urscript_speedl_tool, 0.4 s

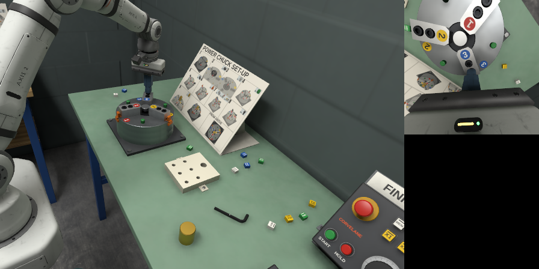R -149 474 933, 0 100 0, -98 0 20, 0. Base. Camera 1474, 7 58 81, 99 -12 0

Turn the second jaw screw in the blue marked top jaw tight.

speedl(in_tool([-0.001, 0.000, -0.010, 0.00, 0.00, -1.74]), a=5)
rq_move(254)
set_base([0.000, 0.000, 0.000])
